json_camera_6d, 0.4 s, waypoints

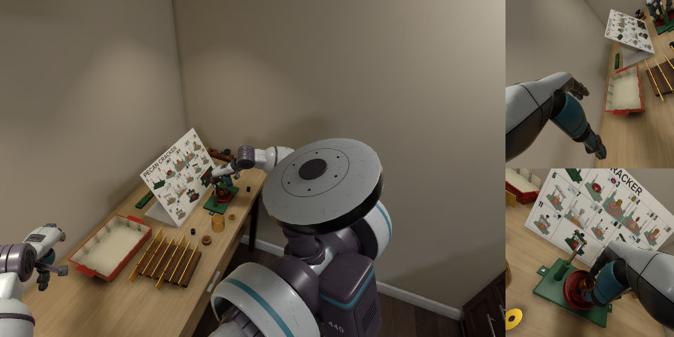R -156 102 1364, -5 77 64, -93 -27 25, 13, tips 22 34 153, 23 80 154, 9 56 79. L -581 263 787, -34 67 66, 17 73 -66, 119, tips 21 14 152, 30 -130 154, 6 -130 154. Base. Camera 1011, 6 -78 -63
{"right": {"position": [-0.156, 0.102, 1.364], "rotation": [-0.361, 0.583, -0.728, -0.931, -0.267, 0.248], "gripper": 0.013, "thumb": [0.022, 0.034, 0.153], "index": [0.023, 0.080, 0.154], "middle": [0.009, 0.056, 0.079]}, "left": {"position": [-0.581, 0.263, 0.787], "rotation": [0.926, 0.108, 0.362, 0.172, 0.732, -0.659], "gripper": 0.119, "thumb": [0.021, 0.014, 0.152], "index": [0.030, -0.130, 0.154], "middle": [0.006, -0.130, 0.154]}, "base": [0.000, 0.000, 0.000]}

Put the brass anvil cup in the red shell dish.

{"right": {"position": [-0.155, 0.104, 1.364], "rotation": [-0.361, 0.584, -0.727, -0.931, -0.267, 0.248], "gripper": 0.000, "thumb": [0.022, 0.048, 0.150], "index": [0.025, 0.068, 0.151], "middle": [0.009, 0.056, 0.079]}, "left": {"position": [-0.581, 0.263, 0.787], "rotation": [0.927, 0.105, 0.359, 0.172, 0.732, -0.659], "gripper": 0.119, "thumb": [0.021, 0.013, 0.152], "index": [0.030, -0.130, 0.154], "middle": [0.006, -0.130, 0.154]}, "base": [0.000, 0.000, 0.000]}
